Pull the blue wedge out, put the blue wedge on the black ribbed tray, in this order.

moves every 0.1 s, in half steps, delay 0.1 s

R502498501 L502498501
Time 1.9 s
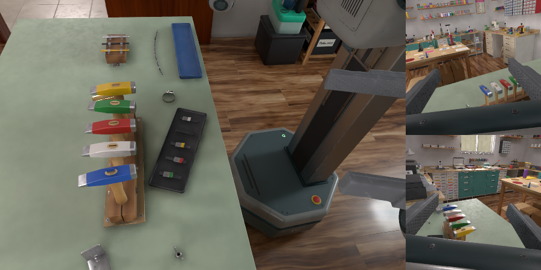C552 R461565440468507406406510533128e526629527 L536557298402507518517498598128e624632302

L492506505499498497500
L475518511501496491500
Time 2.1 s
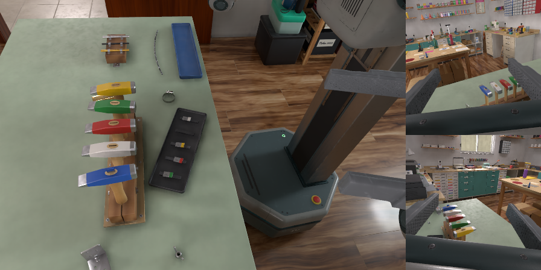C552 R461565440468507406406510533128e526629527 L536557298402507517517498598128e624632302

L452536518500492481500
R502498504 L431552527500488472500
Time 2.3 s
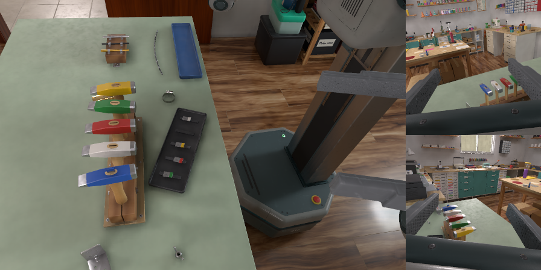C552 R461565440468507406406510533128e526629527 L532560299402512516515497599128e624631301

L414564531500486468500
L408570534500484465487
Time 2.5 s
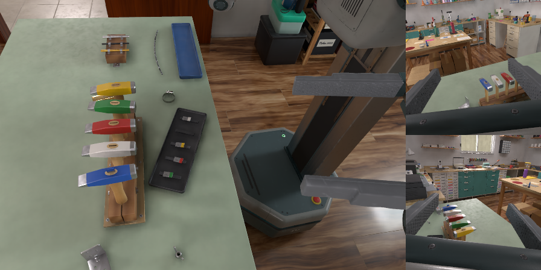C552 R461565440468507406406510533128e526629527 L525565301403521512511495599128e623629298

L404574534501484463500e449458465
L405574535501482463470
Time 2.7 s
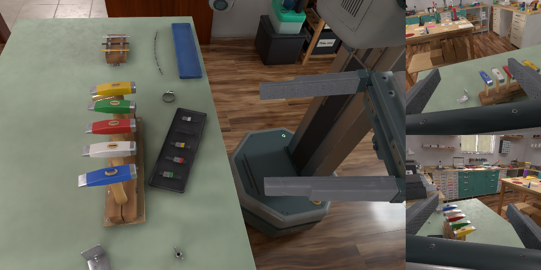C552 R461565440468507406406510533128e526629527 L516572304405531507506494600115e620625295

L405576535501482463500
L405576535501482463484
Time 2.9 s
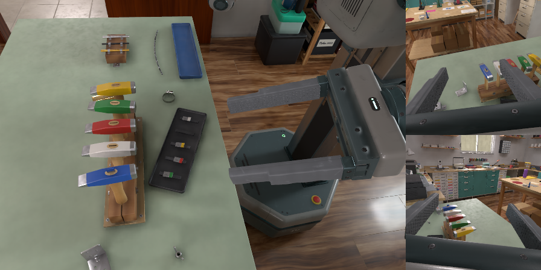C552 R461565440468507406406510533128e526629527 L508578307409542502500494600098e613621293

L405576535499484462500
L405574535500484461483e373468506
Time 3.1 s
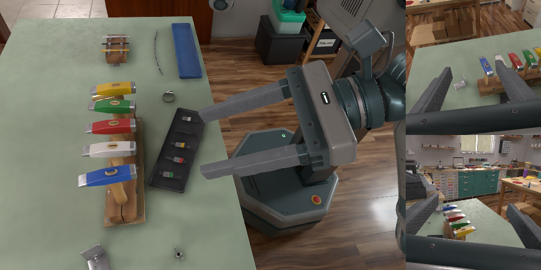C552 R461565440468507406406510533128e526629527 L499585310414551498494494600082e605618291

L405574535500484461500e369472518
L407574536502482462483e376462517
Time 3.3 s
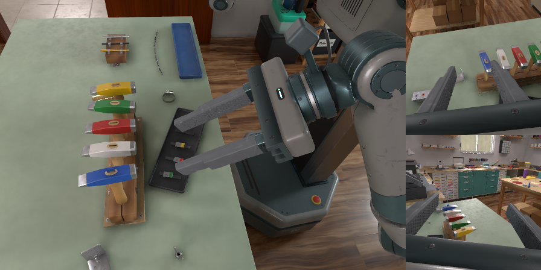C552 R461565440468507406406510533128e526629527 L491592312421561494489495599065e594615293

L408576534501482463500e391448512
L411576533501482463485e399434506
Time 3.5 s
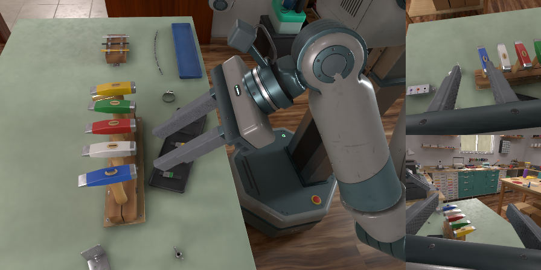C552 R461565440468507406406510533128e526629527 L483599315429570490483496598048e584611294

L413576530499486467500e407440512
L417576527500488472500e416448516
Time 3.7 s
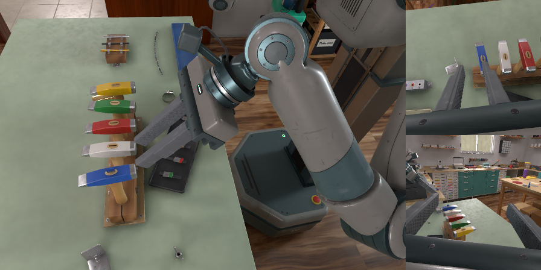C552 R461565440468507406406510533128e526629527 L475606318437577487478498597033e576606294

L427568522500492481500e436472522
L442558515
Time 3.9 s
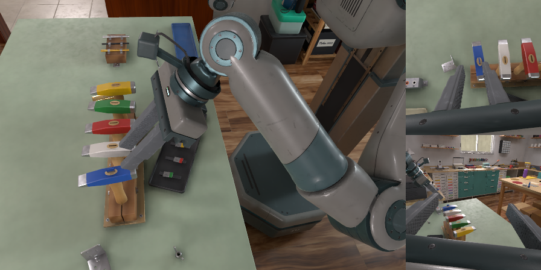C552 R461565440468507406406510533128e526629527 L468612320444581485475500597033e570602296

L464540509
L481520505
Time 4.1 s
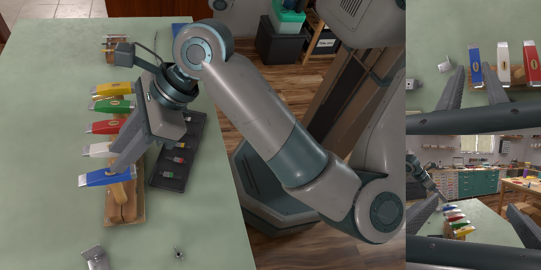C552 R461565440468507406406510533128e526629527 L464617321445582485474501597033e567603298

hold
hold
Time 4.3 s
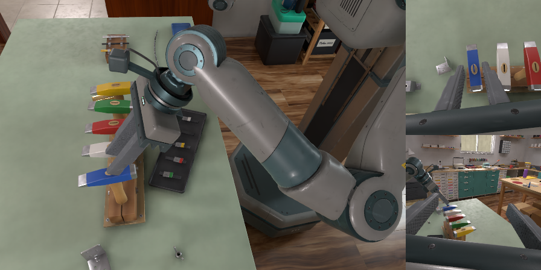C552 R461565440468507406406510533128e526629527 L463617321445582485474501597033e567603298

L502498501
hold
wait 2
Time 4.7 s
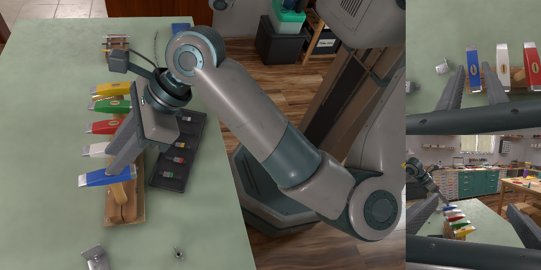C552 R461565440468507406406510533128e526629527 L463618321445582485474500597033e567603298

L504496500
hold
hold
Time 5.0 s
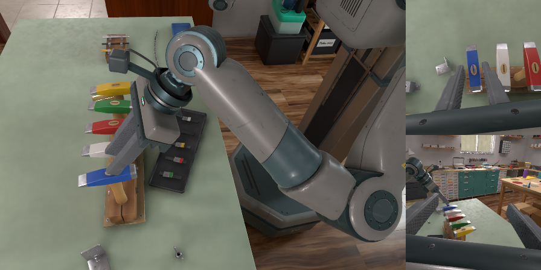C552 R461565440468507406406510533128e526629527 L463617321445582485474500597033e567603298

L503496502
hold
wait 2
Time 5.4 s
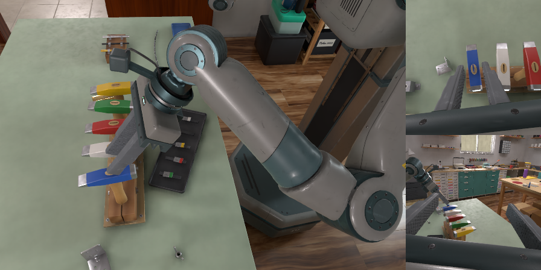C552 R461565440468507406406510533128e526629527 L463617321445582485474500597033e567603298

L500498500500500500477
L498500499
L494504499
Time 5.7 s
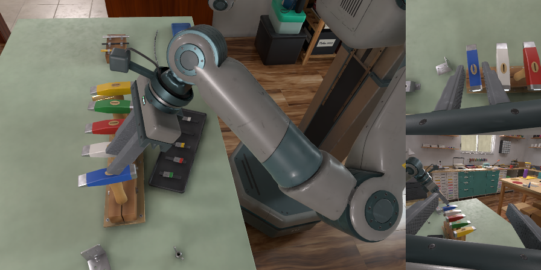C552 R461565440468507406406510533128e526629527 L463617321445582485474500597011e567603298

L492506498
L492508498
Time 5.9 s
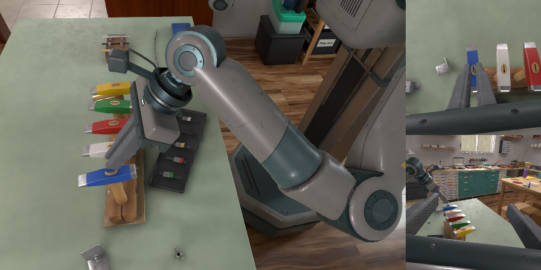C552 R461565440468507406406510533128e526629527 L462618321445582485474500597010e567603299

L492508498
L494508499502502501500
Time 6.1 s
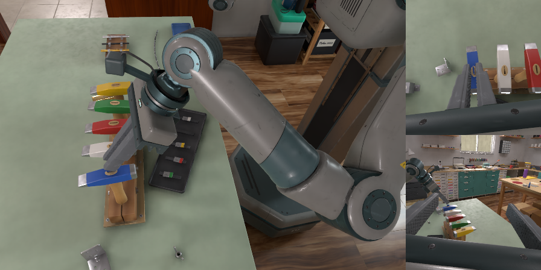C552 R461565440468507406406510533128e526629527 L461619320445582485474500597010e567603299

L494508499
L497510498
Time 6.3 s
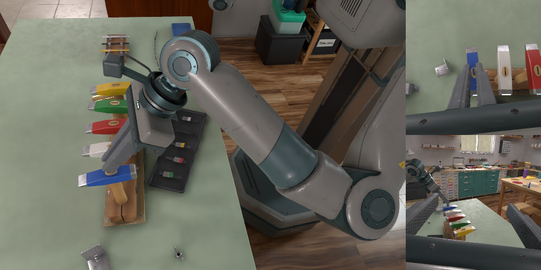C552 R461565440468507406406510533128e526629527 L461620320444582486475500597010e567604299

L498512499
L498512499
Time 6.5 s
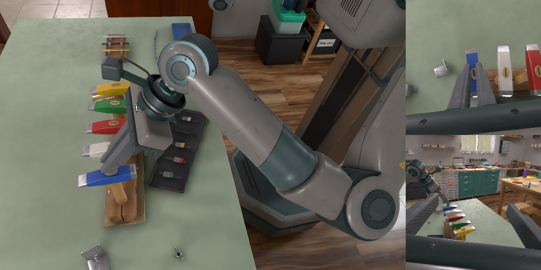C552 R461565440468507406406510533128e526629527 L460621320444582486475500597010e567604299

L498512499
L498512499
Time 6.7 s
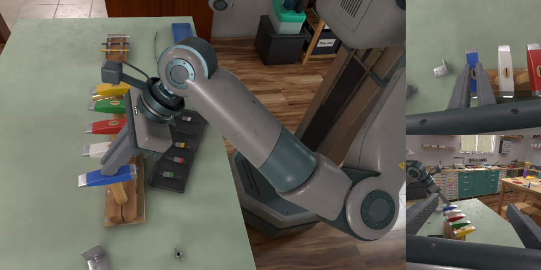C552 R461565440468507406406510533128e526629527 L460622320444582486475500597010e567605299

L500512500
L500512500
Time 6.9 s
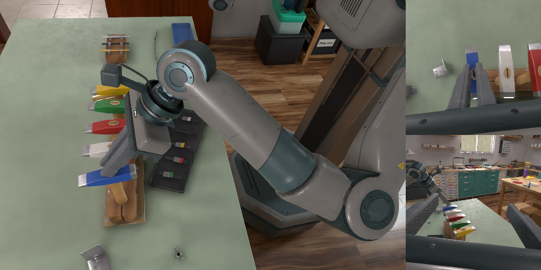C552 R461565440468507406406510533128e526629527 L459623320444582486475499597010e568605299

L500510500
L502498501
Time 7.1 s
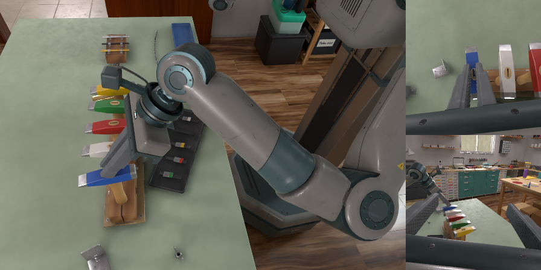C552 R461565440468507406406510533128e526629527 L459623320444582486475499597010e568605299

hold
hold
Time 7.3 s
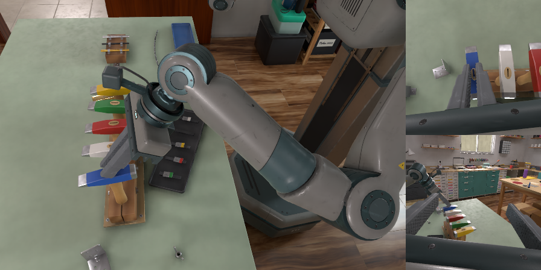C552 R461565440468507406406510533128e526629527 L459623320444582486475500597010e568605299

hold
hold
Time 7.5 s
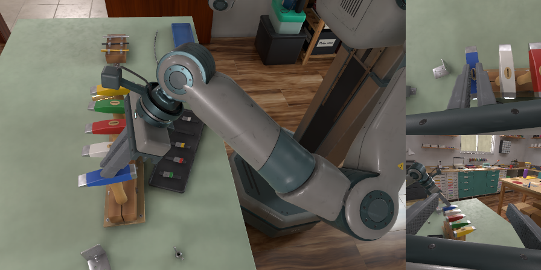C552 R461565440468507406406510533128e526629527 L459623320444582486475500597010e567605299

hold
L502498501500500500490
hold
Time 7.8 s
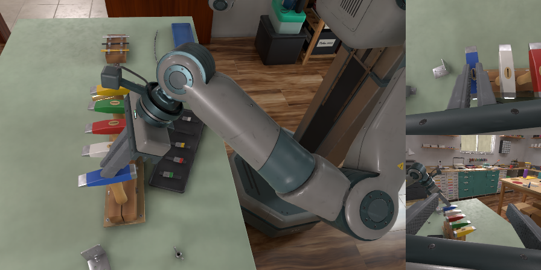C552 R461565440468507406406510533128e526629527 L459623320444582486475500597010e567605299

L502496501
hold
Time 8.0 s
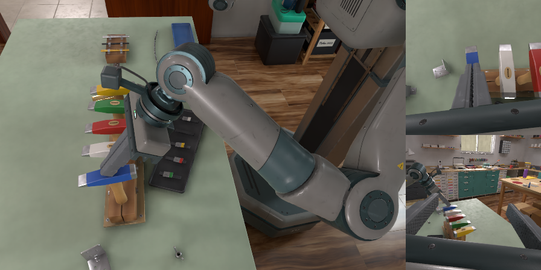C552 R461565440468507406406510533128e526629527 L459623320444582486475500597002e567605299

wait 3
L502492501
L502486501
L502478501
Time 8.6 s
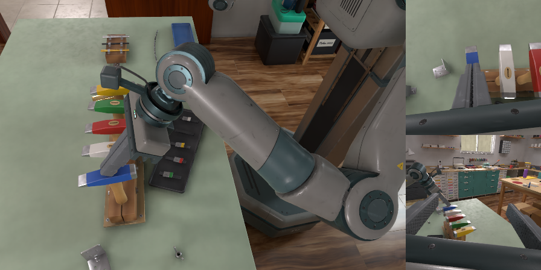C552 R461565440468507406406510533128e526629527 L459623320445582486475500597002e567605299

L502468501
L502454501
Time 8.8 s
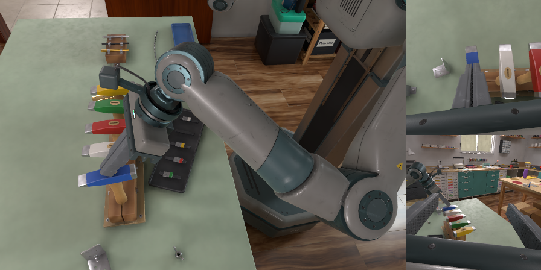C552 R461565440468507406406510533128e526629527 L459623320445583486475500597002e567604299

L503448502
L503456502
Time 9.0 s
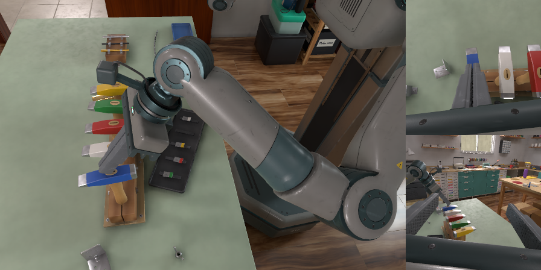C552 R461565440468507406406510533128e526629527 L459618320444582486475499597002e566602299

L502466501
L500476500
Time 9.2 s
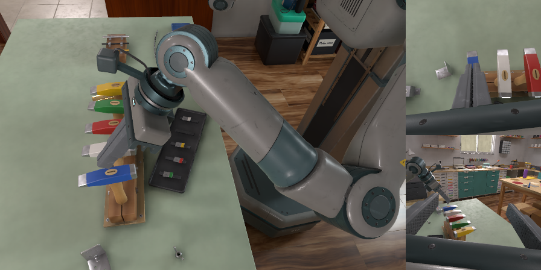C552 R461565440468507406406510533128e526629527 L460615320444582486475500597002e565601299

L503486499
hold
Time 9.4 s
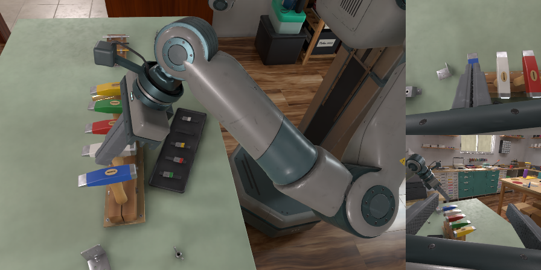C552 R461565440468507406406510533128e526629527 L459613320444582486475500597002e564600299

hold
hold
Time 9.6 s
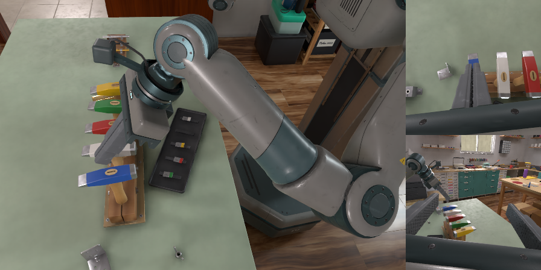C552 R461565440468507406406510533128e526629527 L459613320444582486475500597002e564600299

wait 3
L501498503
hold
hold
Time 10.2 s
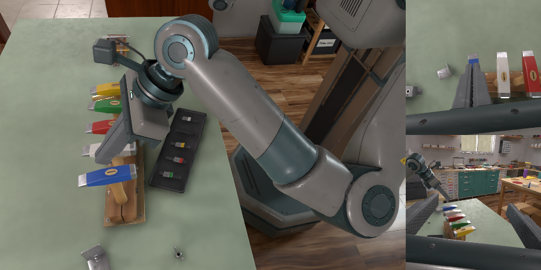C552 R461565440468507406406510533128e526629527 L459613320444582486475500597002e564600299

hold
L515498523502502501500
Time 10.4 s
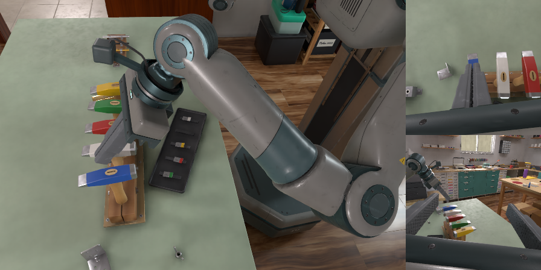C552 R461565440468507406406510533128e526629527 L459613320444582486475500597002e564600299

L527496549503504499500
L544496579505506499500
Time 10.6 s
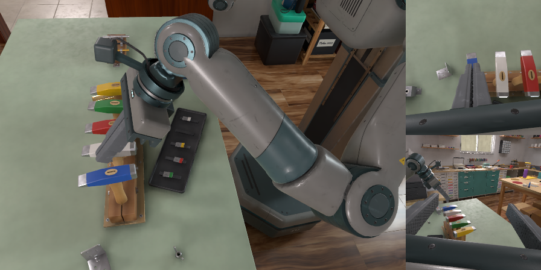C552 R461565440468507406406510533128e526629527 L461613323444582487476499597002e564601299

L553496599507510500500e499500502
L558502611508510498500e499502502
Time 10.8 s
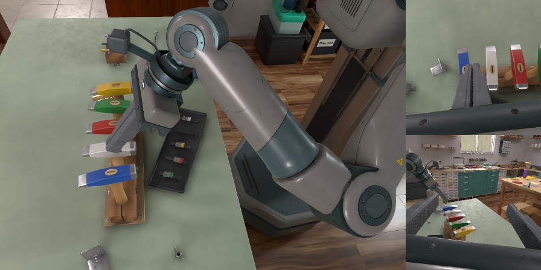C552 R461565440468507406406510533128e526629527 L465613331444582490478497597002e564602300

L561510613508512498500
L562524615511512497500e498514511
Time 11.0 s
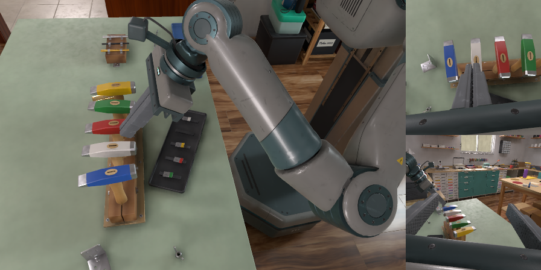C552 R461565440468507406406510533128e526629527 L470613340444582493481495598002e564602300

L561538613511512497500e503516506
L557554608511512497500e507526511
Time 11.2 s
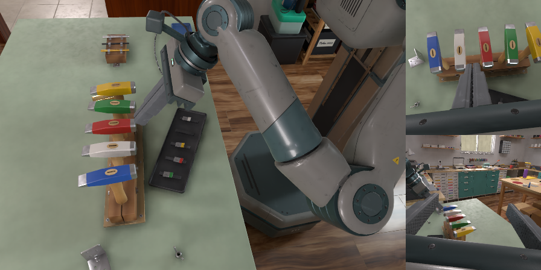C552 R461565440468507406406510533128e526629527 L475616350444583497484492598002e565603300

L556566602510512499500
L553576596510512499500
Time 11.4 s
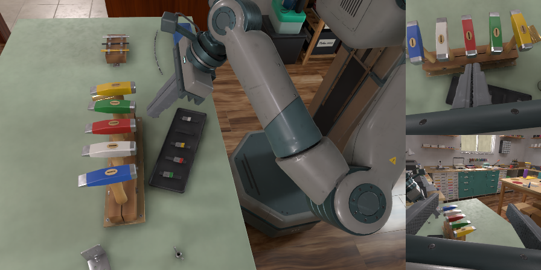C552 R461565440468507406406510533128e526629527 L480622359444583502488490599002e566606302

L551582591508512498500
L546586587508512498500
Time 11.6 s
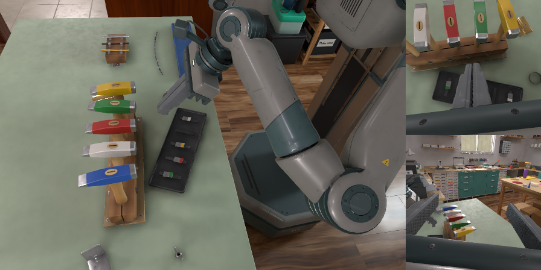C552 R461565440468507406406510533128e526629527 L484629367445583506491487599002e568612304

L546588587510512499500
L545590585510512499500
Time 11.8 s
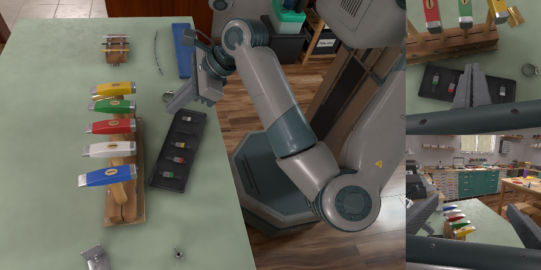C552 R461565440468507406406510533128e526629527 L488636375446583510494485599002e570617307

L546592580510512499500
L540592570507510500500
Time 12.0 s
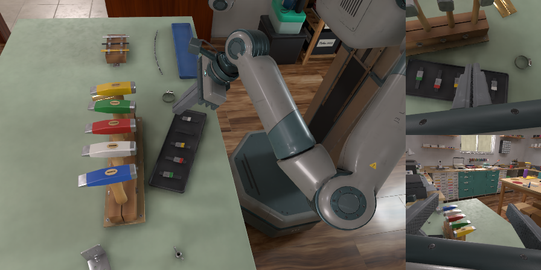C552 R461565440468507406406510533128e526629527 L491644382446583514498482598002e573623310

L533590559505508499500
L523578537
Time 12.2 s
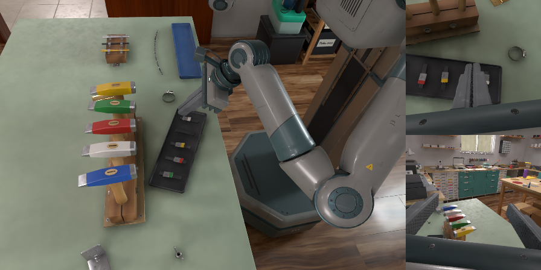C552 R461565440468507406406510533128e526629527 L494652387447583517500480598002e577627312

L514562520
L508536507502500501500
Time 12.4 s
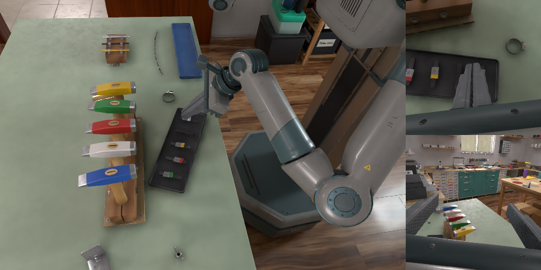C552 R461565440468507406406510533128e526629527 L496659389448583518501480598002e579630314

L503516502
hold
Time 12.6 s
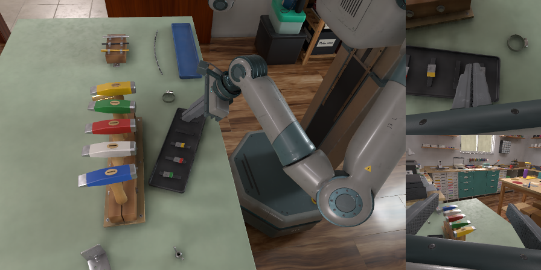C552 R461565440468507406406510533128e526629527 L496661390447583518501479598002e581631314

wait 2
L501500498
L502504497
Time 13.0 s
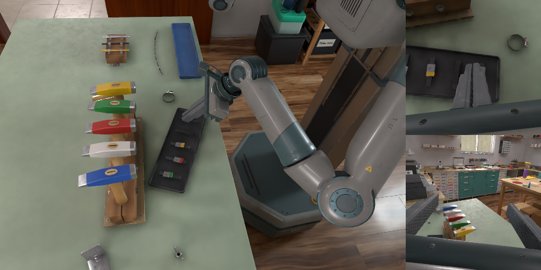C552 R461565440468507406406510533128e526629527 L496661390447583518501479598002e581631314

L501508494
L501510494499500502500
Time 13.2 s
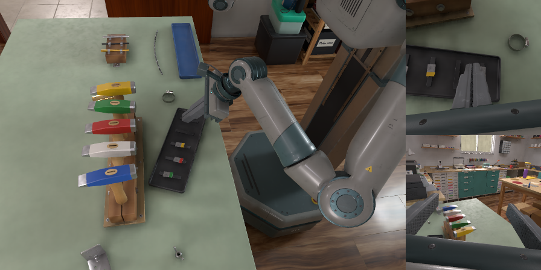C552 R461565440468507406406510533128e526629527 L496662389447583518501479598002e581631314

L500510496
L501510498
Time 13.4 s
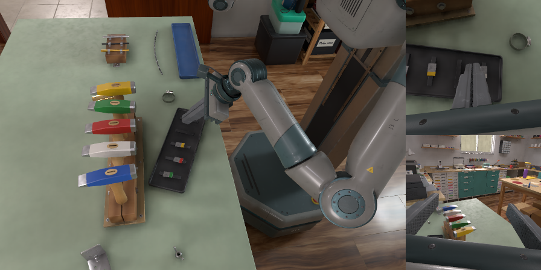C552 R461565440468507406406510533128e526629527 L496663389447583518501479598002e582632313

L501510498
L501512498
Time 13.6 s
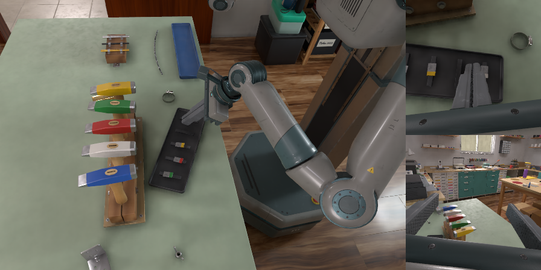C552 R461565440468507406406510533128e526629527 L496664389447583518501480598002e583632313

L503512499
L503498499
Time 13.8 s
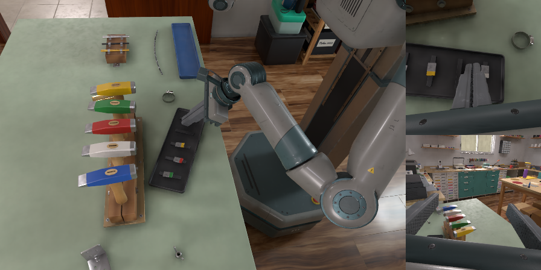C552 R461565440468507406406510533128e526629527 L496664389446583518501479598002e583632313

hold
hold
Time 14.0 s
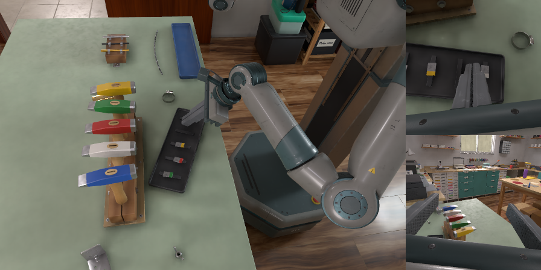C552 R461565440468507406406510533128e526629527 L496664389447583518501480598002e583632313

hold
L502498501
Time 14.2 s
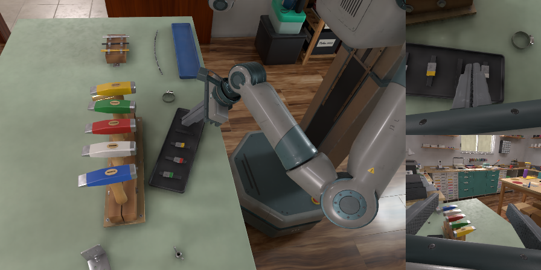C552 R461565440468507406406510533128e526629527 L496664389447583518501480598002e583632313

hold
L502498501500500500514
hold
